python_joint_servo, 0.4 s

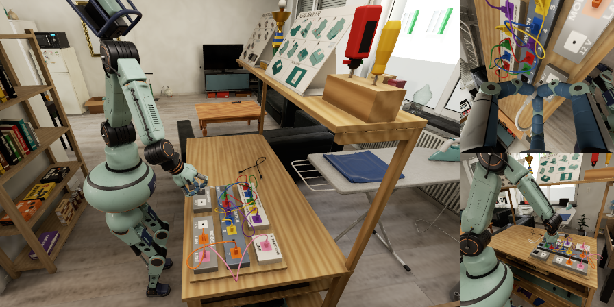R joints 55 20 125 59 42 86, 343 -265 1009, 49 22 -85, -87 22 -44, 8, tips 0 -14 132, 8 4 132, -10 8 133. Torso joints 316. Base. Camera 358 -978 1580, 13 86 -50, 99 -15 0
arm.servo_j([0.959, 0.352, 2.186, 1.033, 0.740, 1.507])
arm.gripper.move(0.008)
arm.move_thumb(0.000, -0.014, 0.132)
arm.move_index(0.008, 0.004, 0.132)
arm.move_middle(-0.010, 0.008, 0.133)
torso.move(0.316)
base.move(0.000, 0.000, 0.000)

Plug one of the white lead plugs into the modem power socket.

arm.servo_j([1.049, 0.526, 2.050, 1.028, 0.737, 1.728])
arm.gripper.move(0.000)
arm.move_thumb(0.000, -0.008, 0.128)
arm.move_index(0.007, 0.003, 0.131)
arm.move_middle(-0.005, -0.001, 0.127)
